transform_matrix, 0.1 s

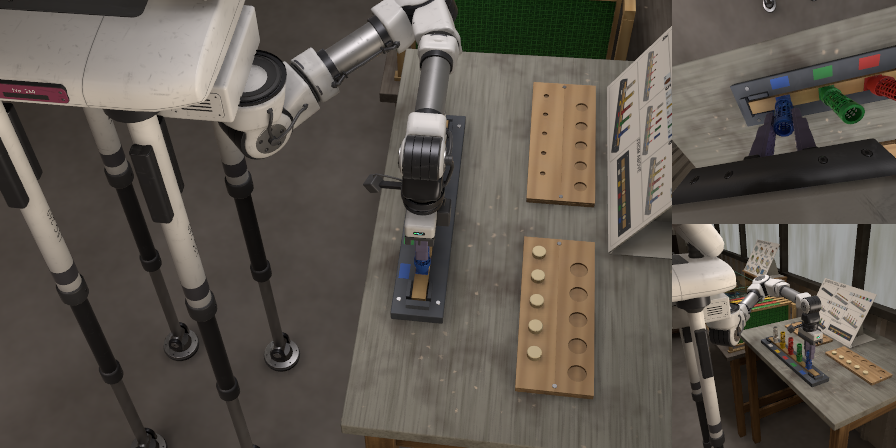R 551 -146 978, 0 0 -100, -2 100 0, 23. Base. Camera 683 -1177 2352, -16 60 -78, 98 18 -7
matrix: -1.000 -0.022 -0.002 0.551 -0.022 1.000 0.002 -0.146 0.002 0.002 -1.000 0.978; gripper: 0.023
base: 0.000 0.000 0.000

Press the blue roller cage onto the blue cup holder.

matrix: -1.000 -0.021 -0.001 0.550 -0.021 1.000 0.002 -0.146 0.001 0.002 -1.000 0.982; gripper: 0.013
